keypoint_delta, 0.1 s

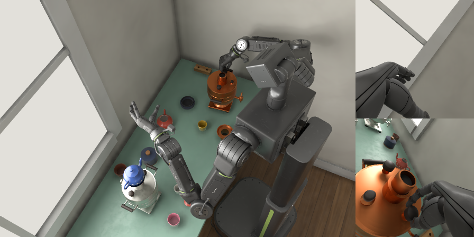R 128 1517 1267, -2 100 -1, -98 -2 -18, 4, tips 0 27 104, 24 49 105, 5 37 59, -8 33 53, -18 33 48. L -226 1109 775, -2 -2 100, 96 30 2, 81, tips 13 10 103, 18 -89 104, 3 -90 105, -11 -90 102, -24 -88 86. Base. Camera 1748, -8 84 54, 100 9 0

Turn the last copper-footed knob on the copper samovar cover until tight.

R500500500495500499504500501t514510498i495489496m500500500r500500499l500500500 L500500500 B500500500
